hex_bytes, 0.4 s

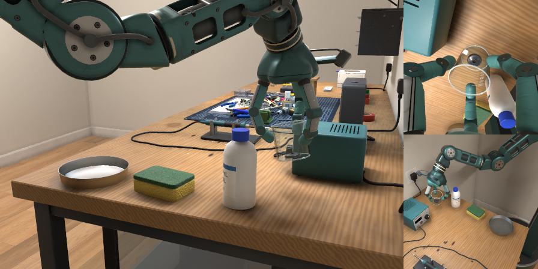R 153 165 645, 10 99 2, -54 8 -84, 53, tips 0 -35 152, 31 18 152, -30 17 152. Camera 270, 0 25 97, 100 0 0

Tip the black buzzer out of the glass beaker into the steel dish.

4078B66A776DAD15CEBCF800800800800800800800800800
